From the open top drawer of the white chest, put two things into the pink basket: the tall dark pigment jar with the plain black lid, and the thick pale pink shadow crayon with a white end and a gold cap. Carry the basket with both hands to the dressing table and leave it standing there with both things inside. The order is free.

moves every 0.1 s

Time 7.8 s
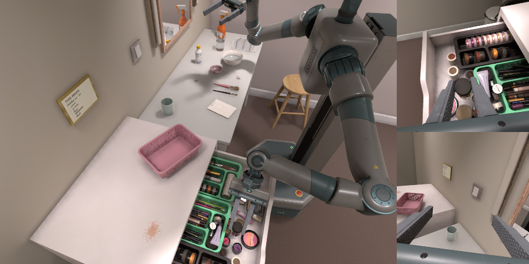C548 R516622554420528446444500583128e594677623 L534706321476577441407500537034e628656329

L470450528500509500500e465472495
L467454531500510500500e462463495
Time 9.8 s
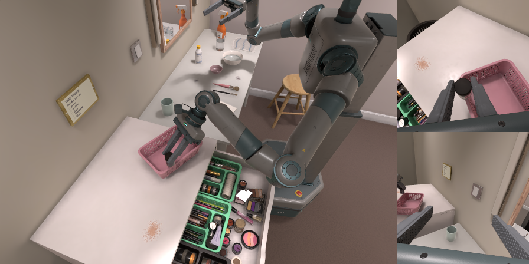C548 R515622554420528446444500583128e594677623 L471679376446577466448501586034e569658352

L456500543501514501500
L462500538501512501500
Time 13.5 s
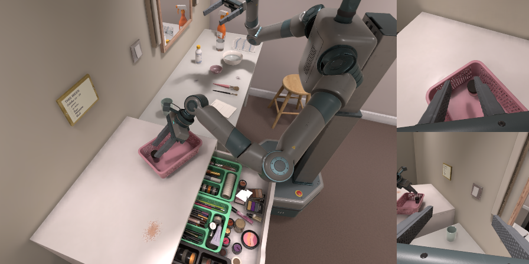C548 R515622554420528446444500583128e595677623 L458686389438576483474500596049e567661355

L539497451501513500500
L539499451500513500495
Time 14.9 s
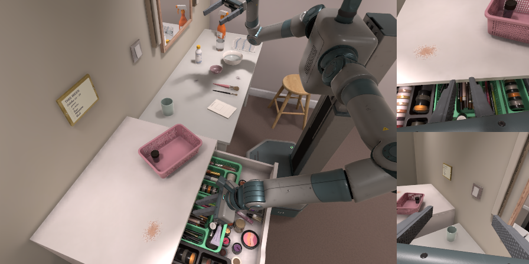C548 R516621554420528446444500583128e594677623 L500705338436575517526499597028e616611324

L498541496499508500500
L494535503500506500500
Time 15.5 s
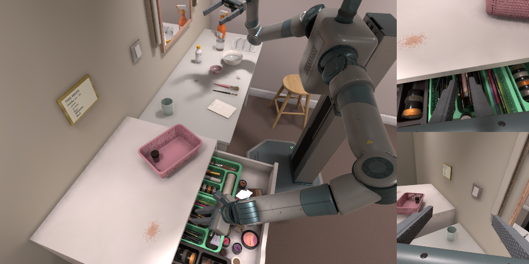C548 R516622554420528446444500583128e595677623 L498719337438575523535500594028e612623325

L501499500
hold
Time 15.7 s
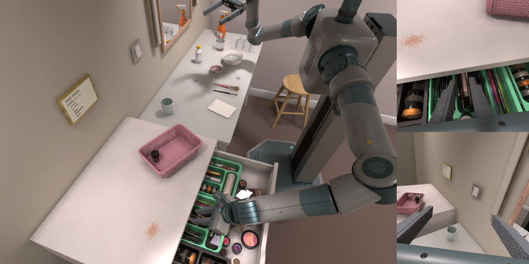C548 R516622554420528446444500583128e595677623 L498719337438575523534500594028e612623325

L501499500500501501495
L499501501499500501500
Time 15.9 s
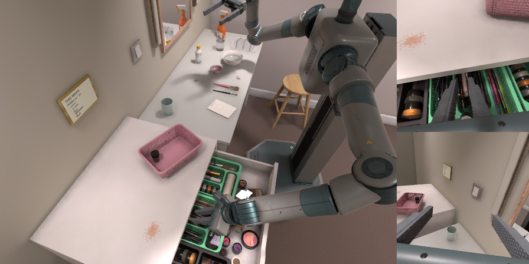C548 R516622554420528446444500583128e595677623 L498719337438575523535500594023e612623325

L496505503497500502489
L490511506494500503500
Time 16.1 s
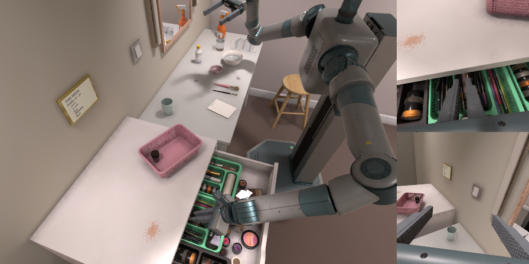C548 R516622554420528446444500583128e595677623 L497721337437575521535503594012e611624325

L485516508491500504500
L483517509492500503500
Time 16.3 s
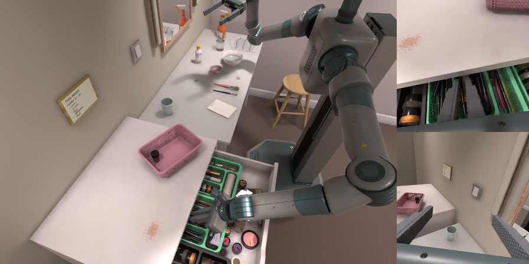C548 R516622554420528446444500583128e595677623 L494724339436575517535508593012e610627325

L484515507495500503500
L490513505
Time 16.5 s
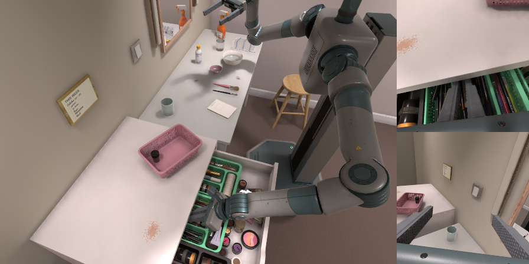C548 R515622554420528446444500583128e595677623 L491727340435574515535511593012e608631326

L495511503
L499509501499499500500
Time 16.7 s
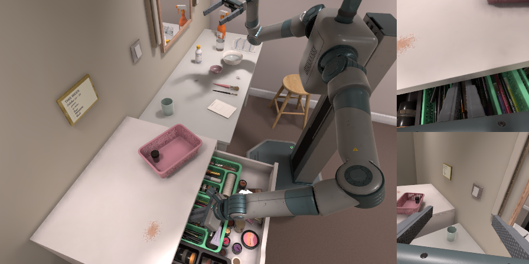C548 R515622554420528446444500583128e595677623 L490729340435574515535512593012e607634326

L501508501
L501505500
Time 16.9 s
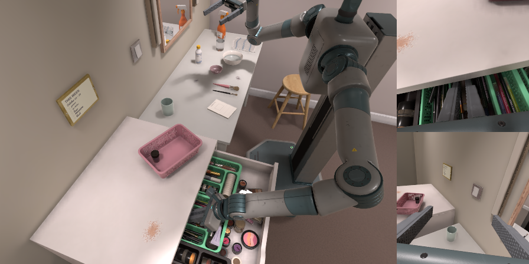C548 R516621554420528446444500583128e595677623 L490730340434574514534512593012e607635327

hold
hold
hold
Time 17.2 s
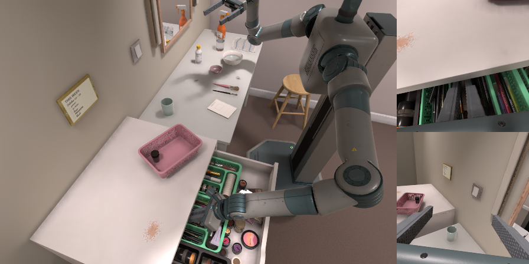C548 R516622554420528446444500583128e595677623 L490730340434574514534512593012e606635327

hold
L502504500500500499497
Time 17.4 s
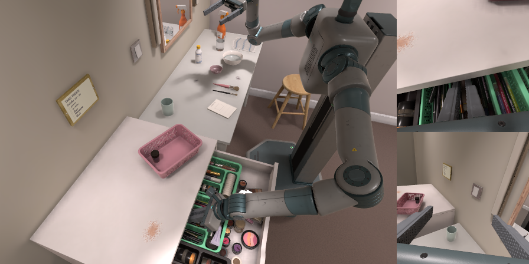C548 R516622554420528446444500583128e595677623 L490730340434574514534512593011e607635327

hold
hold
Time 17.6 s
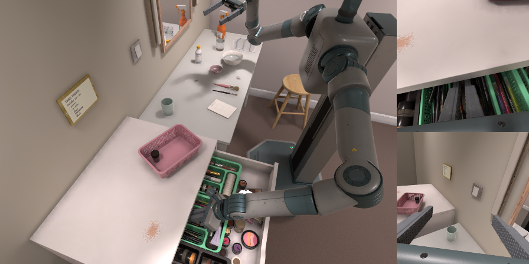C548 R516622554420528446444500583128e595677623 L490730340434574514534512593010e607635327

hold
hold
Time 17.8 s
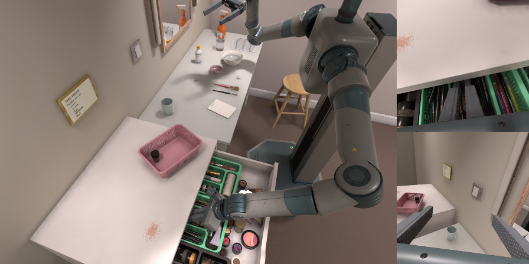C548 R516622554420528446444500583128e595677623 L490730340434574514534512593010e606635327

hold
L502500501
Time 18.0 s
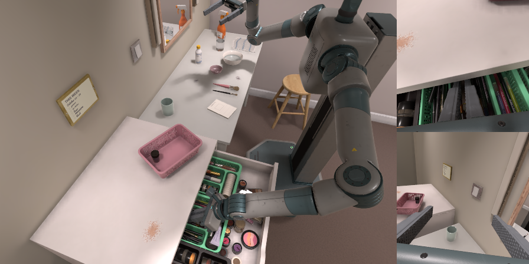C548 R516622554420528446444500583128e595677623 L490730340434574514534512593010e606635327

L503494501
L509486502
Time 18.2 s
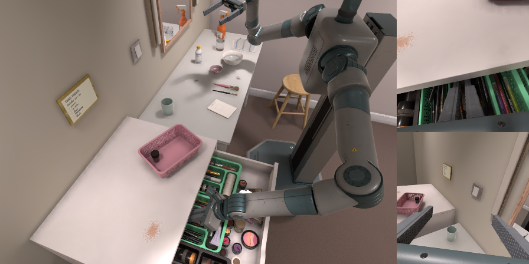C548 R515622554420528446444500583128e595677623 L490730340434574514534512593010e607635327

L515479502
L523475506
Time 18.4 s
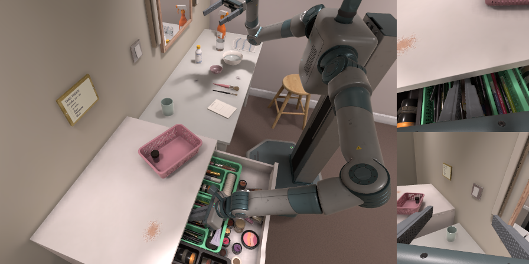C548 R515622553420528446444500583128e594677623 L492727340435574514534512593010e608631326

L530477508
L538482502
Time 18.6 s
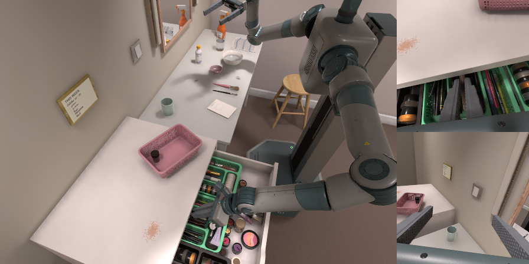C548 R516621554420528446444500583128e595677623 L498722342435574514534512593010e611625325

L543487494
L542491489
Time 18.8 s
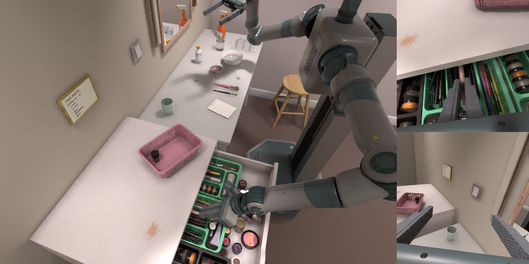C548 R516622554420528446444500583128e595677623 L506720340435574514534512593010e615617324

L538493490e514470500
L534491491500501500500e520479500
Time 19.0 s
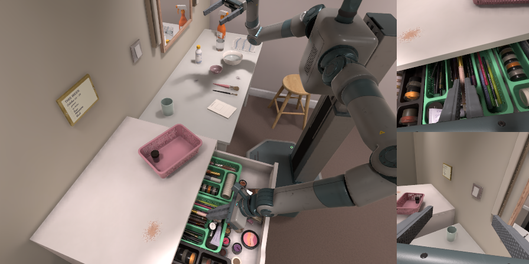C548 R516621554420528446444500583128e595677623 L511719339435574514534512593010e617611324

Re499500499 L528475493e527479499
L521460495500500500500e532476500
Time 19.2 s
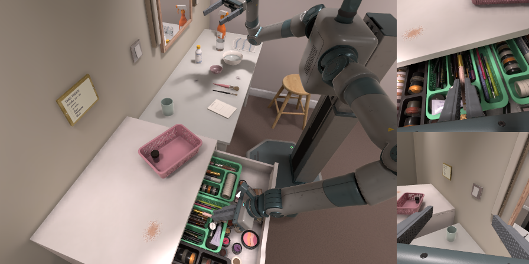C548 R515622554420528446444500583128e595677623 L516716337434574514534513593010e622607324

L511456501501498500500e520470503
L503461508501497500500e507471505
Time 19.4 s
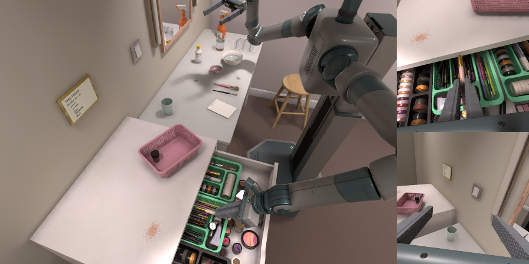C548 R516621554420528446444500583128e595677623 L519707337434574513533512594010e627602324

L496467512501496500500e500476505
L493469514501495500500e506490502
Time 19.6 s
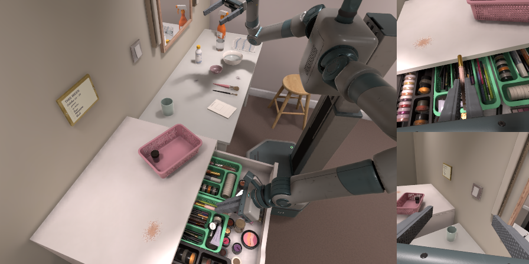C548 R516622554420528446444500583128e594677623 L518701339434574512530512595010e627597325

L490469518501492500500e512506498
L487468523501489500500
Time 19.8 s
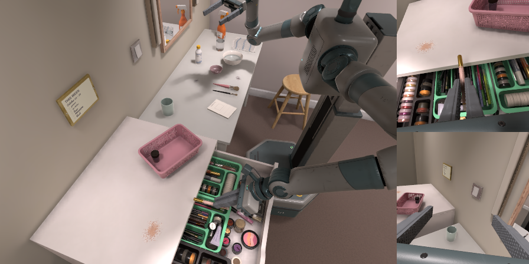C548 R515622554420528446444500583128e594677623 L516696342434575509526511596010e629596325

L483468527501486501500
L478468533502483501500
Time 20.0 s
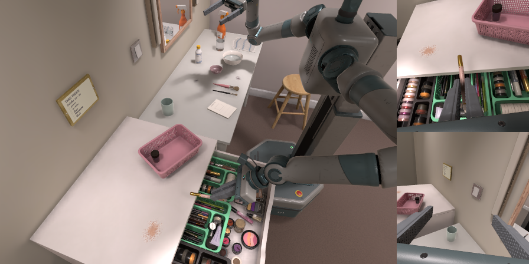C548 R516621554420528446444500583128e594677623 L514692345433574505520511597010e631600325

L474470539502481501500
L472477543503479501500
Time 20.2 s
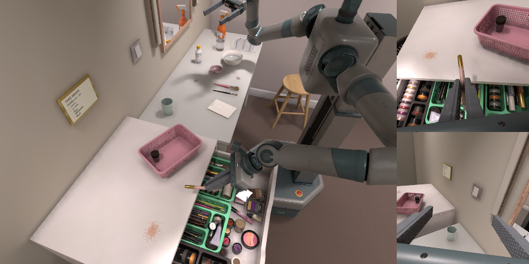C548 R516622554420528446444500583128e594677623 L508686354433574497506509599010e628606324

L472483544502478501500
L472490544502478501500
